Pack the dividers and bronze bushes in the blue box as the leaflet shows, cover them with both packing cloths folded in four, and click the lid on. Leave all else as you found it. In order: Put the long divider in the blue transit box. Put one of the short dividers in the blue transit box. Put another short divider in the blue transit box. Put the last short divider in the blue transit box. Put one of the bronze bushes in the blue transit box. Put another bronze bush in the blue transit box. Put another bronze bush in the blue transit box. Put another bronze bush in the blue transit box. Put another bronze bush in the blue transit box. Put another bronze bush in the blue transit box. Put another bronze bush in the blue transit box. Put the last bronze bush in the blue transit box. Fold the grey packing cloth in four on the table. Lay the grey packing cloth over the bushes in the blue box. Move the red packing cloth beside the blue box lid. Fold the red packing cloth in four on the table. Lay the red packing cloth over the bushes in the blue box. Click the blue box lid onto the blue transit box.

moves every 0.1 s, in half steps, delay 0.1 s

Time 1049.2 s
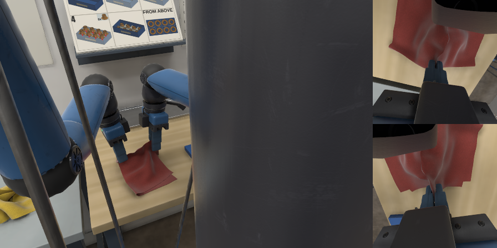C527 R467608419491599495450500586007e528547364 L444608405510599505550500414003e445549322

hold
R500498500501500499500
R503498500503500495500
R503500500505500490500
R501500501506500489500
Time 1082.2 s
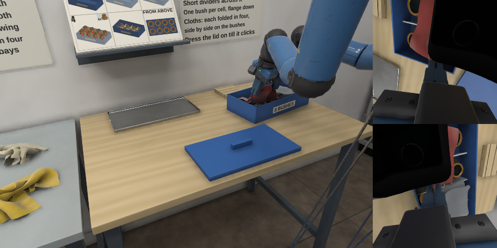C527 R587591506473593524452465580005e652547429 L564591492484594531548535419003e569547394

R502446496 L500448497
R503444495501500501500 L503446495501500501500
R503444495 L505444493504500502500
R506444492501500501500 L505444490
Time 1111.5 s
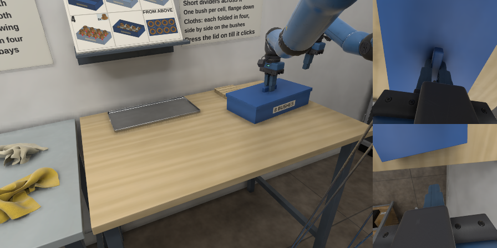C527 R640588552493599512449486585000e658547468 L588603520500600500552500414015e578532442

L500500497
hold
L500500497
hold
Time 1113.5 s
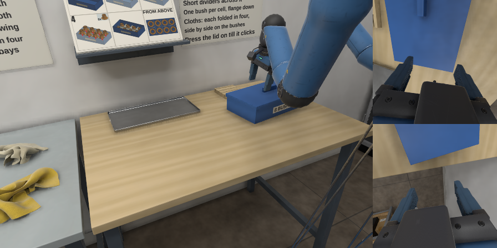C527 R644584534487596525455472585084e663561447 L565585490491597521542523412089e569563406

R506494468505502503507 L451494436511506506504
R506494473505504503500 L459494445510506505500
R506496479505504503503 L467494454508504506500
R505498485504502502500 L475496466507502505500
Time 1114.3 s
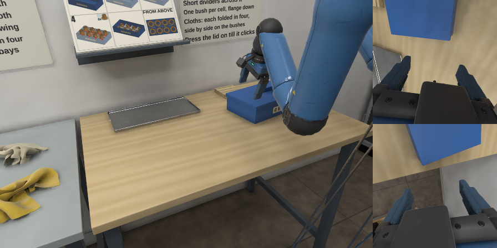C527 R646582526485594531459466584094e664565438 L553584475487594532535535413093e567569387

hold
hold
R501500499
hold
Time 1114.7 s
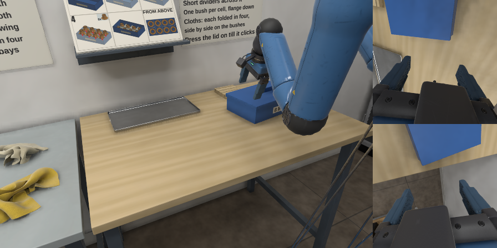C527 R646583526485594531459466584094e664565438 L553584475487594532535534413093e567569387

hold
hold
hold
hold
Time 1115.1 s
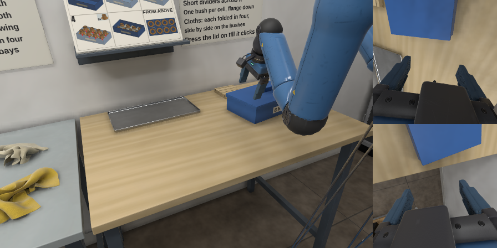C527 R646583526485594531459466584094e664565438 L553584475487594532535534413093e567569387

done
